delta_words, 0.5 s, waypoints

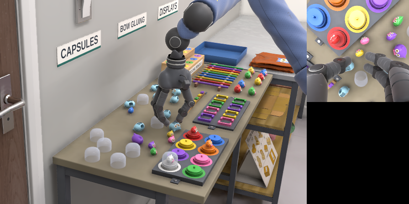R 91 603 1365, 0 100 0, -93 0 -36, 29, tips 0 -26 177, 15 26 178, -15 25 178. Base. Camera 1452, 2 37 93, 100 -5 0

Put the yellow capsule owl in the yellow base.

R left 5 down 2 away 1 tipaway 0 close 1t500500500i500499500m500500500 B500500500
